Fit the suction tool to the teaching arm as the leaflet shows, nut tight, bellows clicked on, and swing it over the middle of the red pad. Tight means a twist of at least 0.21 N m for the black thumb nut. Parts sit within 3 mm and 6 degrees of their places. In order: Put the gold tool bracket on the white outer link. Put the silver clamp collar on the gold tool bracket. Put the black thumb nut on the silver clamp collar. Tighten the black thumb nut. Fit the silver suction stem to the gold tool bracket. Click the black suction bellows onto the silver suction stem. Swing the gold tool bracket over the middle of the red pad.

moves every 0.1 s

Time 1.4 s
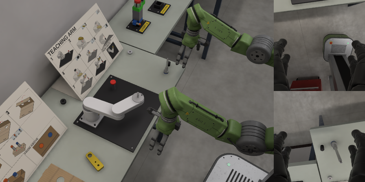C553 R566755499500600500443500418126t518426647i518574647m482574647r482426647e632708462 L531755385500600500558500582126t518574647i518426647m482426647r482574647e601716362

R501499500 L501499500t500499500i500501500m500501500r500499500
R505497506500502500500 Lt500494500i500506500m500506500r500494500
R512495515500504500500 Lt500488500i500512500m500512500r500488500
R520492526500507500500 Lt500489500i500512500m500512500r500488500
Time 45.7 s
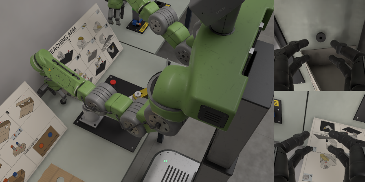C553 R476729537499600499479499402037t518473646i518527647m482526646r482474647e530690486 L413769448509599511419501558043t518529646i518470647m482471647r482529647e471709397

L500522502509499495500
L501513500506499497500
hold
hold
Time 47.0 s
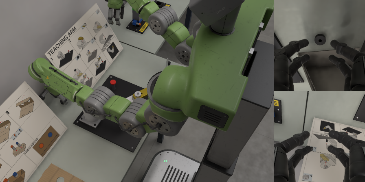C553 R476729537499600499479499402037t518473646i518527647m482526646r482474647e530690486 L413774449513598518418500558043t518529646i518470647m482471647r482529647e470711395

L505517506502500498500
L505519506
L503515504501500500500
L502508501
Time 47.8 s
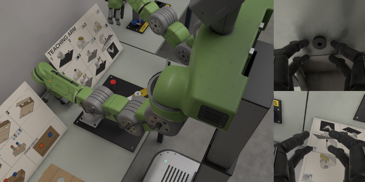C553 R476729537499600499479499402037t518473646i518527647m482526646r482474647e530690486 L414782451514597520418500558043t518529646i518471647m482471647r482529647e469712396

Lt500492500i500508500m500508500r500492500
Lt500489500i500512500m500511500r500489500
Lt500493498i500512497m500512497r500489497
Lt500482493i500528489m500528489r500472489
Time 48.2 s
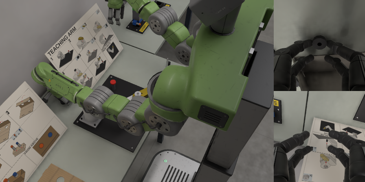C553 R476729537499600499479499402037t518473646i518527647m482526646r482474647e530690486 L414782451514597520418500558025t518521646i518480646m482483645r482517645e469712396

Lt500477490i500532484m500531484r500469484
L501497498i500529486m500523488r500476488
L500489496t500479492i500526489m500513494r500487494
L499480494499500501500t500487496i500517494m500504499r500496499
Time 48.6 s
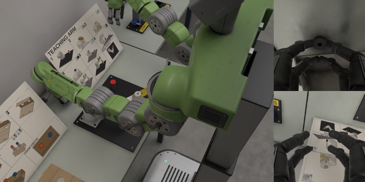C553 R476729537499600499479499402037t518473646i518527647m482526646r482474647e530690486 L414779451514597520418500558021t518519646i518482646m482495641r482506641e470712396

L498473492497500503500t500489496i500515495m500502500r500498500
L498469491494500504500
L500465491491500506500t500488496i500517494m500504499r500496499
L504462491491500506500t500487496i500518494m500506498r500494498
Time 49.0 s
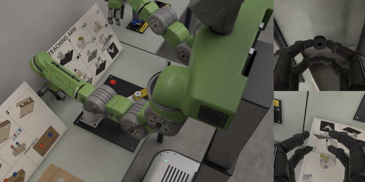C553 R476729537499600499479499402037t518473646i518527647m482526646r482474647e530690486 L413766447507599511418499558022t518519646i518481646m482494642r482506642e472710396

L510458488t500486495i500520493m500507497r500493497
L515455484499501499500
L519453480505501495500t500487495i500519493m500506497r500494497
L521454479508500493500t500489496i500516494m500503499r500497499
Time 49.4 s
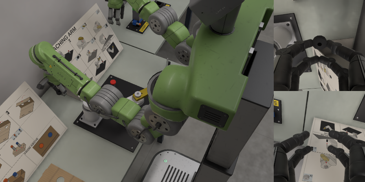C553 R476729537499600499479499402037t518473646i518527647m482526646r482474647e530690486 L419748441508599513418499558022t518519646i518481646m482494642r482506642e476706392

L518462482508500493500t500491497i500513495m500501500r500499500
L513473487506500494500t500492497i500512496m500499500r500501500
L507486493i500511496m500499500r500501500
Lt500493498i500510497m500498501r500502501
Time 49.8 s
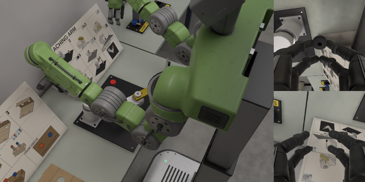C553 R476729537499600499479499402037t518473646i518527647m482526646r482474647e530690486 L424738437513597520418499558023t518520646i518481646m482492643r482508643e479700386

Li500509497m500498501r500502501
Lt500495498i500506498m500495501r500505501
R501498498 L502498499500501499500t500496499i500504499m500494502r500506502
R501494498e498497501 L502494498e498492501
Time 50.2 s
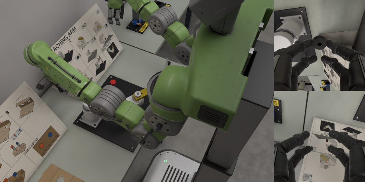C553 R476729537499600499478499402037t518473646i518527647m482526646r482474647e530690486 L424738437515597520419500558024t518520647i518480647m482487644r482513644e479699386

R501487498e498490502 L501487498500500500500t500495498i500507498m500499500r500501500e499486501
R501479499e498481502 L501479499t500494498i500509497m500502499r500498499e498480501
R501473499e498475501 L501473499t500493498i500510497m500504499r500496499e498475501
R501472499e498474501 L501473499t500493498i500511497m500504499r500496499e498474501
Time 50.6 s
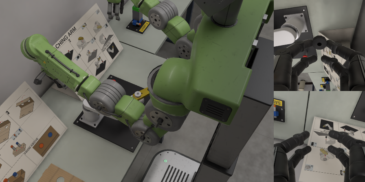C553 R476720537499600499478499402037t518473646i518527647m482526646r482474647e530683487 L424729437514597520419500558023t518519646i518480646m482489644r482511644e479691386

R501474498e498476501 L501475499e498476501
R501477498e498478501 L501477499e498478501
R501478499e498479501 L501478499i500509497m500499500r500501500e498479501
R501481499e498481501 L501481499t500494498i500508498m500498501r500502501e498481501
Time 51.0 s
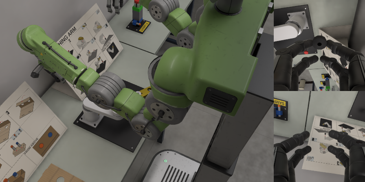C553 R476711537499600499479499402037t518473646i518527647m482526646r482474647e530673487 L424720437514597520419500558023t518520646i518481647m482490644r482510644e479682387

R501487499e499486500 L501487499e499486500
Re499495501 Lt500495498i500507498m500498501r500502501
Re499500501 Le499499500
Re499500501 Lt500495499e499500500
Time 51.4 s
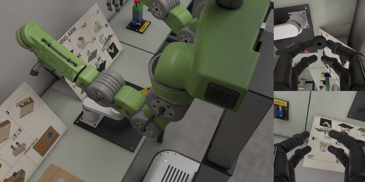C553 R476709537499600499479499402037t518473646i518527647m482526646r482474647e530670486 L424718437514597520419500558024t518520646i518480647m482489644r482512644e479678386

hold
hold
L501499498 B499499501
Li500506498m500499500r500501500 B493496502
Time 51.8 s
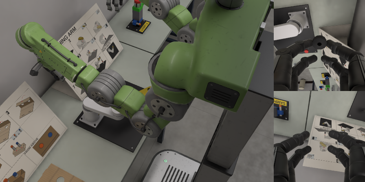C553 R476709537499600499479499402037t518473646i518527647m482526646r482474647e530670486 L424718437514597520419500558024t518520647i518480647m482488645r482512645e479678386

Lt500496498 B483492505
B473487508
B465482511
Lt500495498i500507498 B457477513
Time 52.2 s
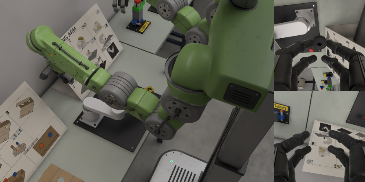C553 R485709534499600500481499402037t518473646i518527647m482526646r482474647e540670485 L435718433514597520417500556024t518520646i518480647m482488645r482513645e491678384

Lt500493498i500509497m500502499r500498499 B450473515
Li499510497m500503499r500497499 B445471516
Lt500493498m500503499r500497499 B441469518
B440468518
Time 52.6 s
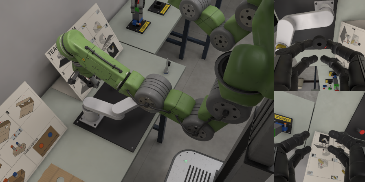C553 R506709531499600499486499401037t518473646i518527647m482526646r482474647e560670485 L461718427513597521414500552023t518519646i518480647m482490644r482510644e516678381

B438467519
Lt500494498i499509497m500499500r500501500 B439467519
Lm500499501r500501501 B441468518
Li499508498 B445471516
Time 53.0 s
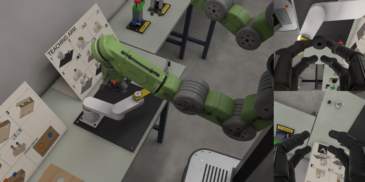C553 R527708528499600499491499400037t518473646i518527647m482526646r482474647e584670485 L488717422512597522412500547023t518519646i518480647m482490644r482511644e546678379

Li499508498m500499501r500501501 B450474515
Lt500495499i499508498 B456477514
Li499508498m500499500r500501500 B464481511
B471485509
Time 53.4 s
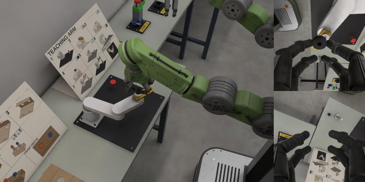C553 R542709527499600499495499400037t518473646i518527647m482526646r482474647e601670486 L507717420511597522410500544024t518520647i518480647m482489645r482511645e567678379

Li499506498m500498500r500502500 B481490506
Lt500496498i499506498 B491495503
Li499506498
Li499506498
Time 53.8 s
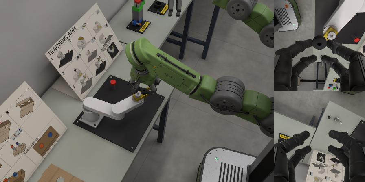C553 R545709527499600499496499400037t518473646i518527647m482526646r482474647e606670486 L511717419511597522410500543024t518520646i518480647m482487645r482513645e573678379

Lt500494499i499508498m500501500r500499500
Lt500492498i499510497m500504499r500496499
Li499511497
Lt500493498i499510497m500502499r500498499
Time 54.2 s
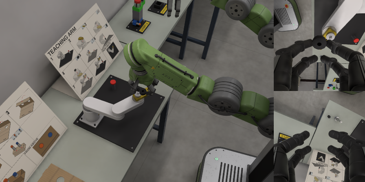C553 R544709527499600499496499400037t518473646i518527647m482526646r482474647e607670486 L510718419511597522410500543023t518519647i518480647m482490644r482510644e574678379

Lt500495498i499508497m500499500r500501500
Li499507498m500497501r500503501
Lt500496498i499506498
Lt500496499i499506498
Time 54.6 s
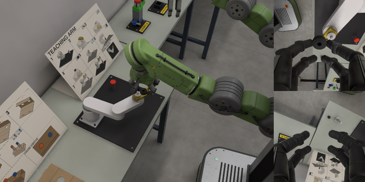C553 R545709527499600499496499400037t518473646i518527647m482526646r482474647e607670486 L510718419511597522410500543024t518520646i518480647m482488645r482512645e573678379

L501500499499497500500t500495499i499507498
L501501499497488499500t500494499i499508498m500501500r500499500
L500502500495478498500t500494498i499508498
L498505501492467497500i499508498
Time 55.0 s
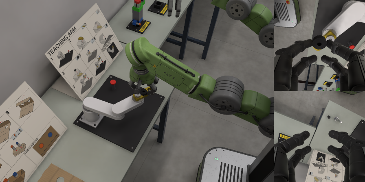C553 R545709527499600499496499400037t518473646i518527647m482526646r482474647e607670486 L510719419508598519403504522023t518519647i518480647m482488645r482512645e574678380

L496507501491459497500i499509498
L495507501491456498500
L495506501492455500500t500494498i499510497m500501499r500499499
L495505501492455501500i499510497
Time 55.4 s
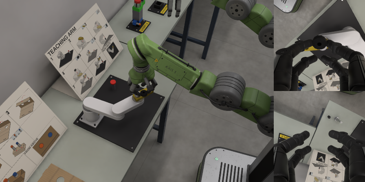C553 R544709527499600499496499400037t518473646i518527647m482526646r482474647e607670486 L507722420502600509409506458023t518519647i518480647m482489644r482511644e575676382

L496505501493455502500i499510497
L496504501495455504500i499510497m500501500r500499500
Re498499501 L496504502496455505500t500493498i499510497e500505508
L495504503497455505500i499510497
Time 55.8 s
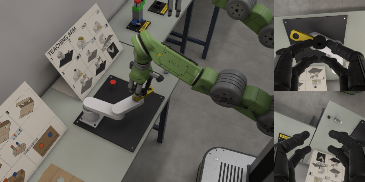C553 R545709527499600499496499400037t518473646i518527647m482526646r482474647e607670486 L504724421494600500454497411023t518519647i518480647m482490644r482510644e576676385

L494503503498455506500i499510497
L494501503499455508500t500494498i499509497m500499500r500501500
L495502502500455509500t500495498i499508497m500498500
L495502503501456510500i499507498m500497501r500503501
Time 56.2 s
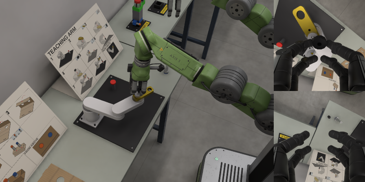C553 R545709527499600499496499400037t518473646i518527647m482526646r482474647e607669486 L501725422486599492518494402023t518520647i518480647m482489644r482511644e577675388

L496502503502460510500i499508498m500499501r500502501
L497506502502470508500t500493498i499510497m500502500r500498500
L498508501502481506500t500491497i499513495m500505498r500495498
L500505499501491503500i499512495
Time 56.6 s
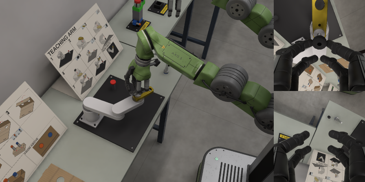C553 R545709527499600499496499400037t518473646i518527647m482526646r482474647e607669486 L499728423480597487554500416023t518519646i518481647m482491644r482509644e577675390

Lt500493498i499510497m500501500r500499500
L501500498t500495499i499506499m500496502r500505502
Li499506499
L501499499i499507498
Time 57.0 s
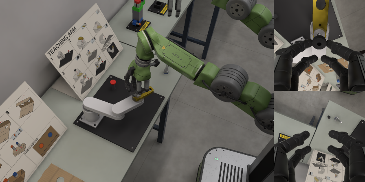C553 R545709527499600499496499400037t518473646i518527647m482526646r482474647e607669486 L499728423479597487555500416024t518519647i518480647m482489645r482512645e578675390

L501500499i499508498
L502503499t500496499i499506498m500498501
L502505499t500497499i499506499m500497501r500502501
L501506499i499505499
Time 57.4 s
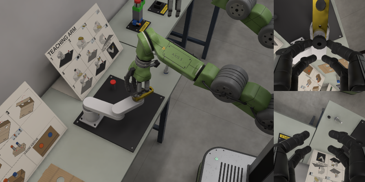C553 R545709527499600499496499400037t518473646i518527647m482526646r482474647e607669486 L500730423480597487554500416024t518520647i518480647m482487646r482513645e578676390

L501505499t500497499i499504499m500498500r500502501
L501505498i499504498m500498500r500502500
L501504498i499504498
Li499506498m500501500r500500499
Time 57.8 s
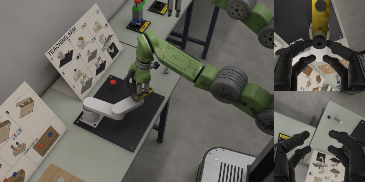C553 R545709527499600499496499400037t518473646i518527647m482526646r482474647e607669486 L500732423480597487554500416024t518520647i518480647m482485646r482515646e578677390

Lt500495498i499507498m500503499r500497499
Li499507498
Li499507498
L501499499500501500500i499507498
L501500500500506500500
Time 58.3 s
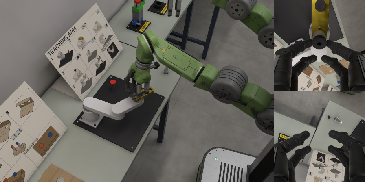C553 R545709527499600499496499400037t518473646i518527647m482526646r482474647e607669486 L500732423479597487553500415023t518520647i518480647m482487645r482512645e578677390

L500500501500517500500
L500500503500536500500
L500500505500552500500t500494498i499507498m500501500r500499500
L501500505500559500500t500493498i499509497m500503499r500498499
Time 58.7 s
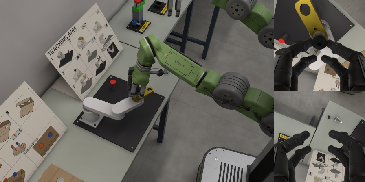C553 R545709527499600499496499400037t518473646i518527647m482526646r482474647e607669486 L499732426476597500500500400023t518520647i518481647m482488645r482512645e580682387

L502500505500559500500t500492498i499510497m500504499r500497499
L504500505500560500500i499512497m500504499r500496499
L505500505500560500500i499512496m500503499
L506500503500560500500i499511497m500501500r500499500
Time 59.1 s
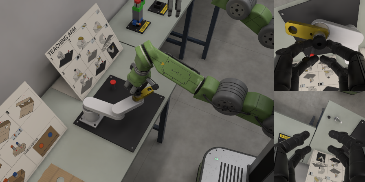C553 R545709527499600499496499400037t518473646i518527647m482526646r482474647e607669486 L500732429484597518424500435023t518519647i518481647m482492644r482508644e579685383

L507500502500559500500t500494498i499508498m500497501r500503501
L508500501500560499500t500495498i499507498m500495501r500504501
L508500499500560499500t500496499i499506499r500505502
L508500497501560500500t500497499i499505499m500496501r500504501
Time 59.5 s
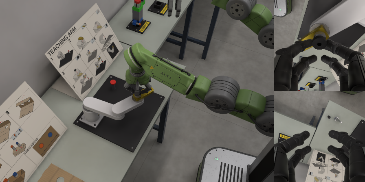C553 R545709527499600499496499400037t518473646i518527647m482526646r482474647e607670486 L504732430505597524401501516024t518519647i518480647m482488645r482512645e572683384

L508500496501559500500t500496498i499506498m500499500r500501500
L507500495500559500500i499508498
L506500494500553500500t500494498i499509497m500502499r500498499
L503500496500531500500t500491498i499513496m500507498r500494498
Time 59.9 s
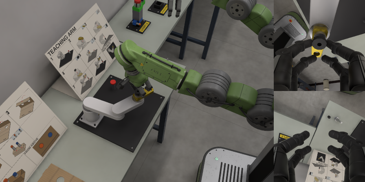C553 R545709527499600499496499400037t518473646i518527647m482526646r482474647e607670486 L507732428520597514441501581023t518519646i518480647m482488644r482512645e565678387

Lt500487496i499519493m500511496r500489496e496504502
L501499498t500489496i499518493
Lt500491497i499515495m500503499r500497499
Lt500494498i498511496m500498501r500502501
Lt500496499i499507498
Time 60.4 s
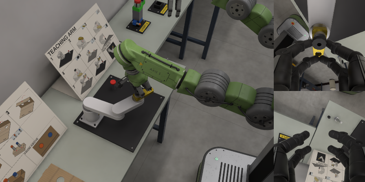C553 R545709527499600499496499400037t518473646i518527647m482526646r482474647e607669486 L507732428521597513444501583023t518519647i518480647m482493643r482508643e564679388

L501500498500499500500t500499500i500502500m500501500r500499500
L501500499500495501500t500501500i500499500m500501499r500499499
L500500500499487502500i500499500m500500499r500500499
L499500501497476503500t500502500i500498500m500498500r500502500
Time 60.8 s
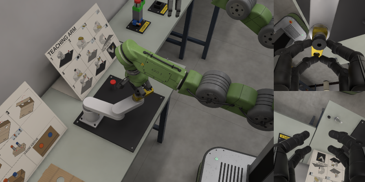C553 R545709527499600499496499400037t518473646i518527647m482526646r482474647e607669486 L506733429517597514433501575026t518520647i518478647m482492643r482508643e565680387

L498500502496462504500t500502500i500498500m500497500r500503500e512510499
L497500503495452504500t500505500i500496500m500490502r500510502
L496500502495447502500t500503499i500497499m500488502r500512502
L495499502495446501500t500501500i500499500m500489503r500511503
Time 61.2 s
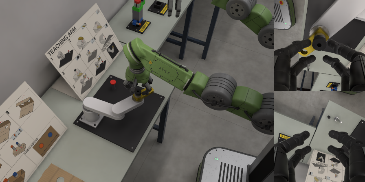C553 R545709527499600499496499400037t518473646i518527647m482526646r482474647e607669486 L504733430503599514401501514033t518524646i518475647m482483645r482517645e570682387

L494500500494446500500m500492502r500507502
L493500499494446499500i500501500r500504501
L494500497495447498500r500503501
L494500495495446498500
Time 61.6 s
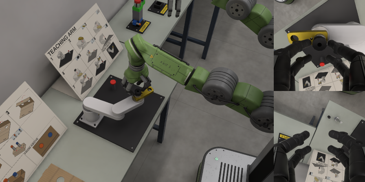C553 R545709527499600499496499400037t518473646i518527647m482526646r482474647e607669486 L501733429498600505419501441032t518524647i518476647m482477646r482523647e571678389

L495500493495446497500
L497500492497446496500
L498499491499446498500
L499499490500446499500
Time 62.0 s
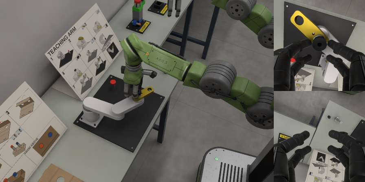C553 R545709527499600499496499400037t518473646i518527647m482526646r482474647e607670486 L499734426500600500485500401032t518524647i518476647m482477646r482524647e568671390

L501499490500446500500
L503499491500446500500
L505499491500447500500
L506499492500446500500
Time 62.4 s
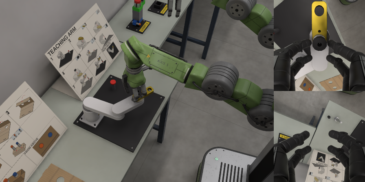C553 R545709527499600499496499400037t518473646i518527647m482526646r482474647e607669486 L500733423500600500559500419032t518524647i518476647m482477646r482524647e569670388

L507499493500446500500
L508500494500446500500
L509500495500446500500
L509499497500446500500
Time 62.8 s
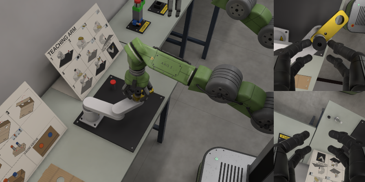C553 R545709527499600499496499400037t518473646i518527647m482526646r482474647e607669486 L503734421500600500599500485032t518524647i518476647m482477646r482524647e572672386

L509499499500446500500
L509500500500446499500
L509500502500446499500
L508499504500446500500
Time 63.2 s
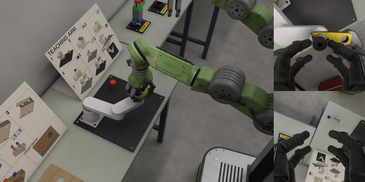C553 R545709527499600499496499400037t518473646i518527647m482526646r482474647e607669486 L506734422501600500580499559032t518524647i518476647m482477646r482524647e574673386

L507499505500446500500
L506499505500446500500
L505500506500446500500
L503499506500453500500
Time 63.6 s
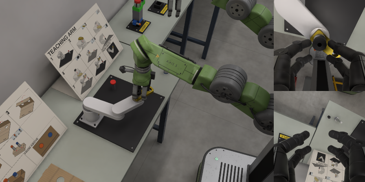C553 R545709527499600499496499400037t518473646i518527647m482526646r482474647e607669486 L508734425500600500516500599032t518524647i518476647m482477646r482524647e576673387

L502499503500472500500
hold
hold
L501499498500501500500t500498500i500502500r500498500e498504501
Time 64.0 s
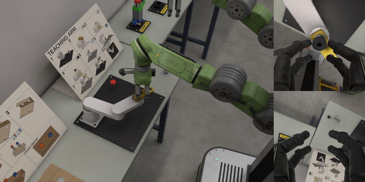C553 R545709527499600499496499400037t518473646i518527647m482526646r482474647e607670486 L508733426500600500500500600032t518524647i518476647m482477646r482524647e575673388

L501500498500502500500t500494500i500506500m500504501r500494500
L501500498500504500500
L501498498500508500500t500495500i500505500m500505500r500495500
L501499497500514500500t500495498i500506498m500505498r500495498
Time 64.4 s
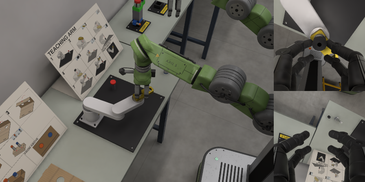C553 R545709527499600499496499400037t518473646i518527647m482526646r482474647e607670486 L508733425501600500509500600024t518519647i518480647m482481647r482518647e575674388

L501499495500523500500t500489495i500516493m500514494r500486494
L499499493501537500500t500485493i500523490m500518492r500481491
L497499492501550500500t500487495i500519492m500513495r500487495
L496499492500557501500t500486495i500520492
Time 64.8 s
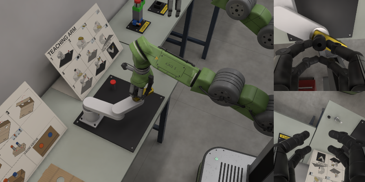C553 R545709527499600499496499400037t518473646i518527647m482526646r482474647e607670486 L507734423501600500562500578021t518518646i518481646m482493642r482505642e575676387

L494499493500559501500t500487495i500519493m500504499r500496499
L493499494500559500500t500488496i500517494m500503499r500497499
L492498496500559500500t500489496i500515495m500501500r500499500
L492499498500559500500t500490496i500514495m500500501r500500501
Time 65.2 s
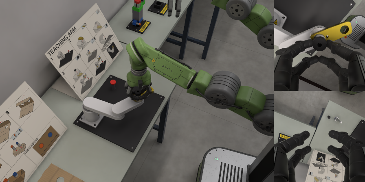C553 R545709527499600499496499400037t518473646i518527647m482526646r482474647e607670486 L504734421500600500600500504022t518519647i518481646m482492643r482506642e573680386

L492499500501559500500t500491497i500512496m500499501r500501501
L493499502501559500500i500511496m500498500r500502500
L494499503500558500500t500492498i500510497m500498501r500502501
L495499505500559500500t500493498i500509498m500497501r500503501
